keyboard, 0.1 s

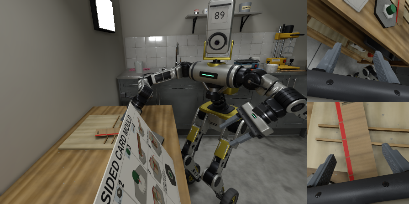R -172 398 733, -60 79 -12, -25 -5 97, 88. L 260 319 483, -69 69 21, -15 -43 89, 62. Base. Camera 1276, -1 36 93, 100 3 0

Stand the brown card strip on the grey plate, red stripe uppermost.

R> a2 f6 s1
